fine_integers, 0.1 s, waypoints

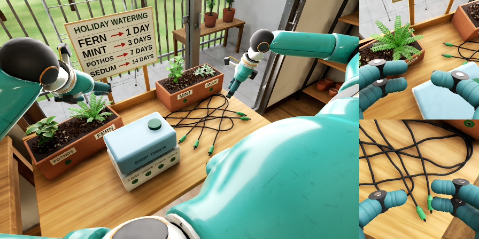R 451 -307 126, 27 13 -96, 51 -86 2, 27, tips 0 -23 129, 12 21 130, -12 21 130. L 496 192 305, 61 -29 -74, -43 -90 0, 26, tips 0 22 129, 12 -21 130, -12 -21 130. Base. Camera 6 221 616, 61 -38 -70, -55 -83 -2
45096,-30674,12635,-29438,-8071,-4547,2666,0,-2257,12924,1152,2119,13048,-1151,2119,13048,49612,19153,30482,27210,-6105,10546,2596,0,2203,12923,1151,-2102,13017,-1152,-2103,13018,0,0,0

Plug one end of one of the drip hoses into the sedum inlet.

42934,-34059,7535,-30053,-8744,-605,2652,0,-2211,12871,1152,2017,13035,-1151,2017,13035,49553,19092,30475,27234,-6159,10605,2564,0,2243,12900,1152,-2122,13023,-1151,-2121,13023,24,-11,2
